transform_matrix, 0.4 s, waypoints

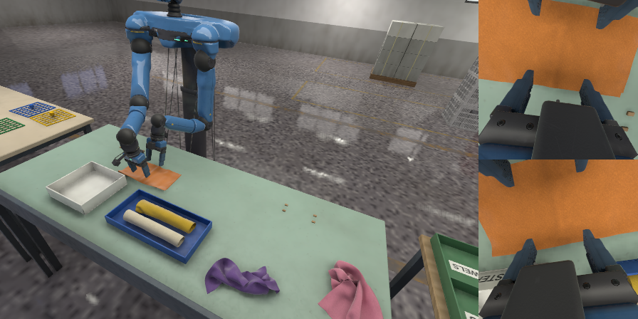R 542 121 54, -15 0 -99, -1 100 0, 77. L 437 120 53, 30 0 -95, 0 -100 0, 76. Base. Camera 1186 912 824, -75 -31 -58, -43 90 8
right matrix: -0.988 -0.006 -0.152 0.542 -0.007 1.000 0.001 0.121 0.152 0.002 -0.988 0.054; gripper: 0.077
left matrix: 0.953 0.002 0.303 0.437 0.002 -1.000 0.002 0.120 0.303 -0.002 -0.953 0.053; gripper: 0.076
base: 0.000 0.000 0.000

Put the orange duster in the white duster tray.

right matrix: -0.985 -0.023 -0.171 0.538 -0.022 1.000 -0.004 0.124 0.171 -0.001 -0.985 0.021
left matrix: 0.961 0.018 0.275 0.459 0.019 -1.000 -0.001 0.122 0.275 0.007 -0.961 0.021
